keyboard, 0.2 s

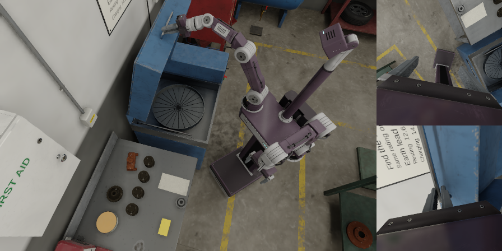R -110 857 1049, -92 37 14, 36 93 -9, 12. L 360 1039 285, 0 100 0, -51 0 86, 110. Camera 2526, 3 89 46, 100 -3 0

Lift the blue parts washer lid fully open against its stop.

R> a21 r9 w6 i1 e2 j3 x12
